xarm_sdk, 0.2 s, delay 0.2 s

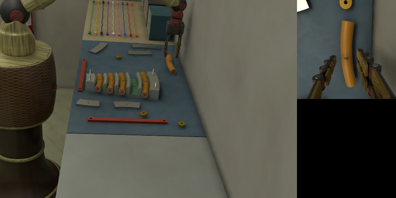R 768 349 79, -2 -1 -100, 99 11 -2, 47. Base. Camera 641 -1599 935, 1 86 -51, 99 4 10
arm.set_servo_cartesian([768.1, 348.8, 79.1, -178.8, 0.3, 96.2])
arm.set_gripper_position(300)
base.move(0.0, 0.0, 0.0)

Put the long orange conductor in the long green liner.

arm.set_servo_cartesian([767.3, 349.1, 70.7, -179.4, 0.0, 96.4])
base.move(0.0, 0.1, 0.0)
